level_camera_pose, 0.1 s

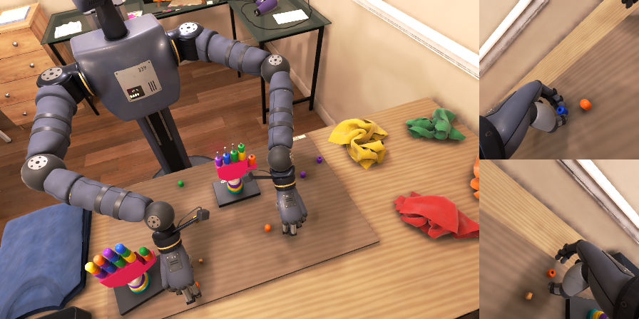R -205 759 200, 2 100 -5, 29 -5 -95, 49, tips 15 15 124, 24 79 126, 6 79 125, -10 40 66, -22 39 60. L 63 779 361, 2 100 -5, -20 5 98, 13, tips 15 -32 124, 24 -60 125, 6 -60 125, -10 -41 65, -21 -40 58. Base. Camera 811, -8 77 63, 99 10 0
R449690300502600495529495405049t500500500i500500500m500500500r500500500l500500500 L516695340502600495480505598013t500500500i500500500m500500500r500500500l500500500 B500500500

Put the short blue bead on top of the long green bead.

Rm500501500l500500499 L516690340502600495480505598000t502486495i499507497m500506498r500500497l501500498
